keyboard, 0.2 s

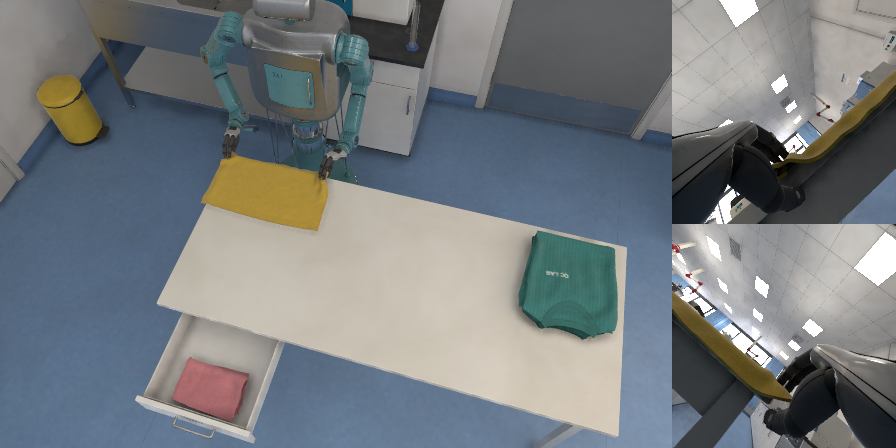R -506 1866 1485, -14 47 -87, -7 -88 -47, 36, tips 15 22 124, 21 72 125, 4 74 125. L -106 1862 1363, -37 47 -80, 20 88 43, 38, tips 15 -20 124, 21 -74 125, 4 -74 125. Base. Camera 2678, -3 85 52, 100 3 0

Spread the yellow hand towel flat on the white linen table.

R> r7 z4 L> r6 s1
